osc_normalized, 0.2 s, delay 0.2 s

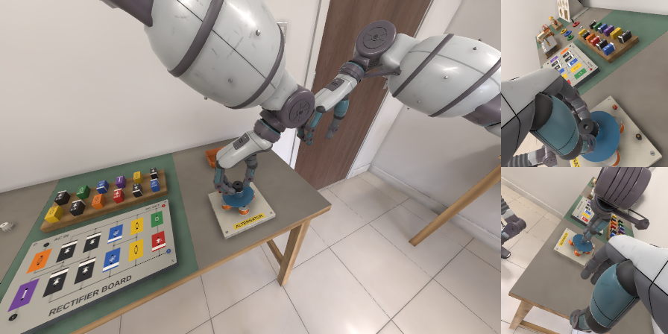R 619 -392 182, 0 0 -100, -3 100 0, 60, tips 21 18 153, 30 98 155, 5 99 154. L 589 -112 96, 1 0 -100, -2 -100 0, 26, tips 21 -32 153, 30 -79 154, 6 -78 154. Base. Head -20 39. Camera 255 -30 433, 73 -27 -63, -35 -94 0

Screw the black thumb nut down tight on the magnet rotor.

[0.000, 0.000, 0.000, 0.000, 0.000, 0.000, -0.01, 0.000, 0.000, 0.000, 0.000, 0.000, 0.000, 0.000, 0.000, 0.000, 0.003, 0.000, 0.002, -0.009, -0.001, -0.662, 0.89, 0.000, -0.006, -0.001, 0.000, 0.008, 0.000, 0.000, 0.000, 0.000, 0.000, 0.000, 0.000, 0.000, 0.000]
